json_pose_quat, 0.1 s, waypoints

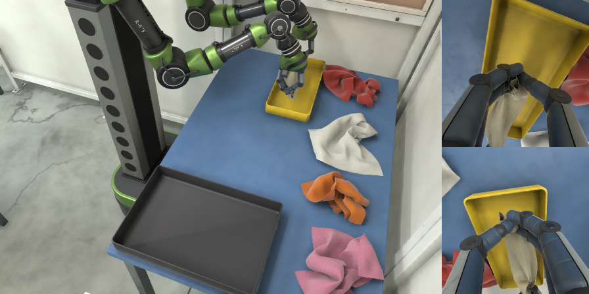R 532 33 106, -2 0 -100, -100 2 2, 0, tips 0 -7 145, 12 -3 145, -12 4 147. L 522 251 89, -2 0 -100, 97 23 -2, 0, tips 0 7 145, 12 2 146, -12 -5 147. Base. Camera 665 -932 892, -24 61 -75, 93 37 0
{"right": {"position": [0.532, 0.033, 0.106], "rotation": [0.009, 0.699, -0.715, -0.008], "gripper": 0.000, "thumb": [0.000, -0.007, 0.145], "index": [0.012, -0.003, 0.145], "middle": [-0.012, 0.004, 0.147]}, "left": {"position": [0.522, 0.251, 0.089], "rotation": [0.005, -0.622, -0.783, 0.007], "gripper": 0.000, "thumb": [0.000, 0.007, 0.145], "index": [0.012, 0.002, 0.146], "middle": [-0.012, -0.005, 0.147]}, "base": [0.000, 0.000, 0.000]}

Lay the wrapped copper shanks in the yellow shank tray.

{"right": {"position": [0.542, 0.048, 0.107], "rotation": [0.007, 0.700, -0.714, -0.008], "thumb": [0.000, 0.015, 0.133], "index": [0.012, -0.018, 0.137], "middle": [-0.012, -0.015, 0.137]}, "left": {"position": [0.532, 0.266, 0.091], "rotation": [0.004, -0.619, -0.785, 0.007], "thumb": [0.000, -0.013, 0.133], "index": [0.012, 0.016, 0.137], "middle": [-0.012, 0.014, 0.137]}}
